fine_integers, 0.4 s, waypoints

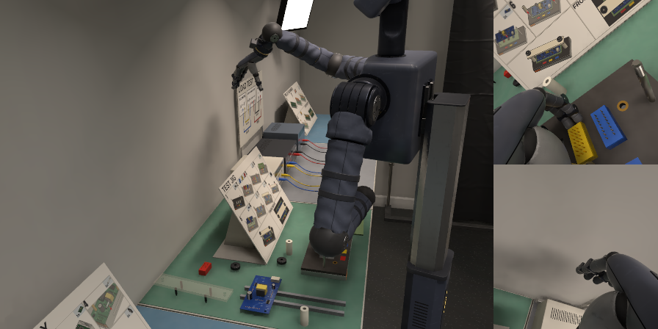R 611 -148 511, 0 0 -100, 100 0 0, 96, tips 15 -12 123, 21 106 124, 4 106 125, -13 107 122, -28 104 102. L 195 46 41, -1 -1 -100, -97 -24 1, 50, tips 15 -14 124, 24 -79 125, 7 -79 125, -10 -43 56, -22 -42 51. Base. Camera -251 1221 822, 50 -78 -36, -85 -53 -5
61100,-14824,51063,-22214,-22211,7,9600,1497,-1198,12308,2111,10564,12424,396,10618,12530,-1254,10668,12163,-2815,10435,10223,19546,4588,4092,24709,-19243,-6,5017,1544,-1359,12446,2412,-7895,12540,687,-7857,12519,-1010,-4280,5583,-2208,-4191,5064,0,0,0

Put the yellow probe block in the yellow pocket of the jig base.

61092,-14834,51072,-22220,-22212,8,9600,1493,-1193,12310,2112,10562,12425,394,10616,12531,-1256,10666,12164,-2816,10434,10224,19602,4637,4736,24705,-19239,-7,6077,1541,-930,12448,2411,-8393,12538,586,-8752,12516,-1003,-4043,6186,-2090,-3909,5716,-10,1,2
